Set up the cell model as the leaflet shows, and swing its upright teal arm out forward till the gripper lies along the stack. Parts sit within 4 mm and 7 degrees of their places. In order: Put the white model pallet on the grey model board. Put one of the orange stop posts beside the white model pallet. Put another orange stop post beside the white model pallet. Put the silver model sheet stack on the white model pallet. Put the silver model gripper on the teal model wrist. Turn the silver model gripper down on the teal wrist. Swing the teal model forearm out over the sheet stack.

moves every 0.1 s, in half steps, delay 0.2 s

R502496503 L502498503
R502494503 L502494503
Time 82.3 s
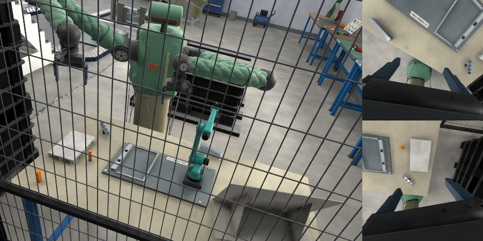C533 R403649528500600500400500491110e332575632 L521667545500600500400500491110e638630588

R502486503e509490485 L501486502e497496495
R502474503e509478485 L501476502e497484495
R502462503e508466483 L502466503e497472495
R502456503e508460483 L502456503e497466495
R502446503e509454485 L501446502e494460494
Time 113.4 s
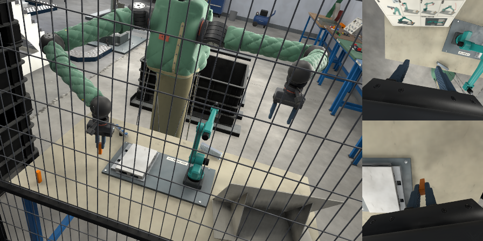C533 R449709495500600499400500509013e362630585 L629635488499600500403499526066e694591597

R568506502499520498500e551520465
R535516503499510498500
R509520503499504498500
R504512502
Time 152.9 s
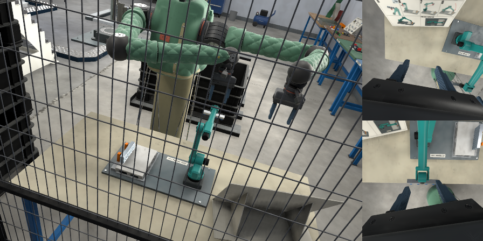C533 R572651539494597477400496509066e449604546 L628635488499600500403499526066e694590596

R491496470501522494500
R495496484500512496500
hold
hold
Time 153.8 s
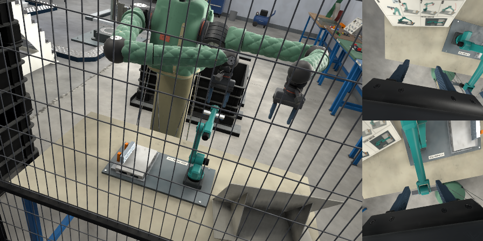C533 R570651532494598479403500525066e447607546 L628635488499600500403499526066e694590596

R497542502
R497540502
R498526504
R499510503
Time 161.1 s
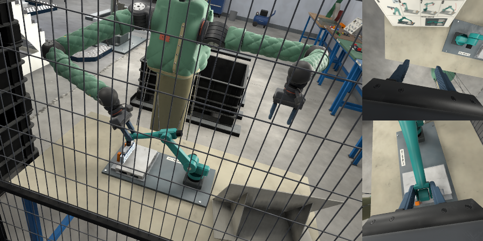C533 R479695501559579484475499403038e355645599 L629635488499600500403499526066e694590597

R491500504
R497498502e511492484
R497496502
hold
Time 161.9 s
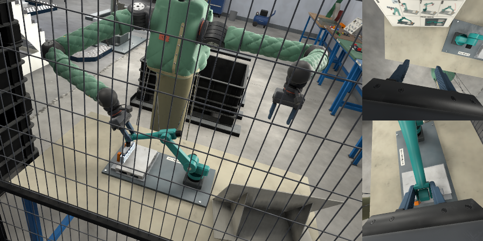C533 R479695501558580485475500403038e355644598 L628635487499600500403499526066e694590597

hold
hold
R499496503
hold
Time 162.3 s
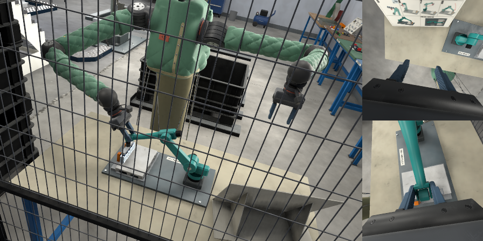C533 R479695501558580485475500403038e355643597 L628635488499600500403499526066e694590597

hold
hold
R499496503500500500526
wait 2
R499498503
hold
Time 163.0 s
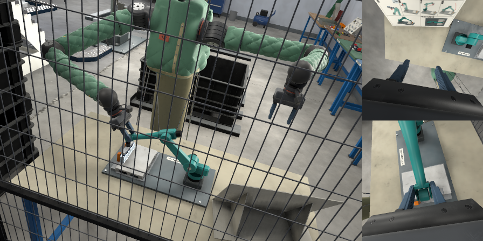C533 R479695501558580485475500403059e355643597 L628635488499600500403499526066e694590597

R492488505
R479472509500502500500
R470456512
R465450515
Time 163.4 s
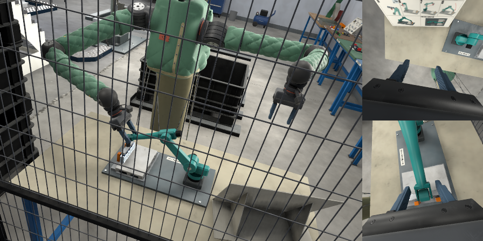C533 R478694501558580485475500403064e354642598 L628635488499600500403499526066e694590597

R464442521
R465436530
R464430540e471462521
R465426546
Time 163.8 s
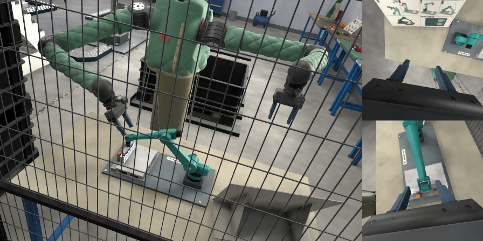C533 R471683505558580484474499403064e348637604 L628634488499600500403499526066e694590597

R465422549
R466426548
R471436540
R478452533
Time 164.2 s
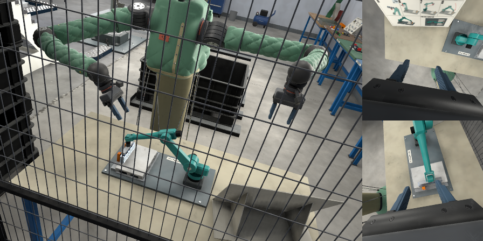C533 R464668514558580484474499403064e340629611 L628635488499600500403499526066e694590597

R487470520
hold
R498496504
hold
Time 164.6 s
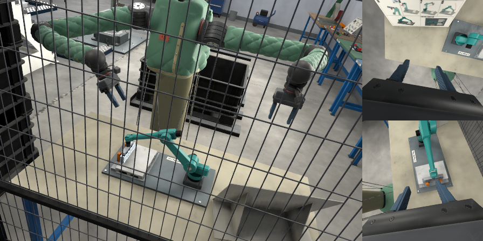C533 R460660519558580484474499403064e337626615 L628634488499600500403499526066e694590597

hold
R498496504
hold
R498496504
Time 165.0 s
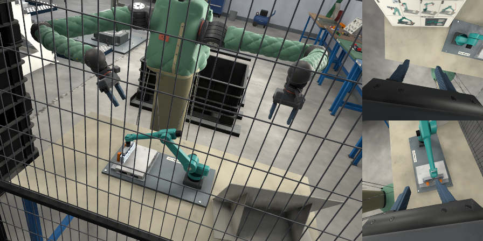C533 R460660519558580484474500403064e337626615 L628635488499600500403499526066e694590597

hold
hold
hold
hold
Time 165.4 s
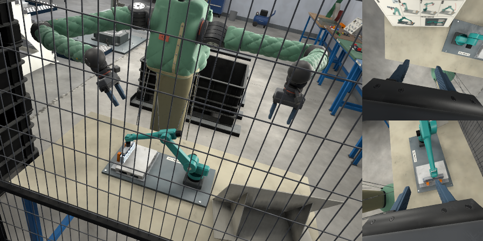C533 R460660519558580484474500403064e337626615 L628635488499600500403499526066e694590597

hold
hold
hold
hold
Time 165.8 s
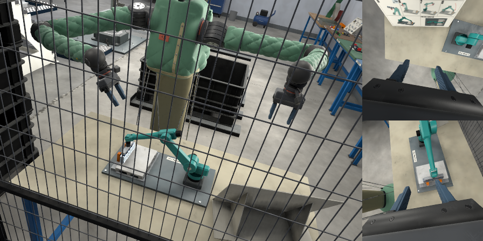C533 R460660519558580484474500403064e337626615 L628635488499600500403499526066e694590597

done
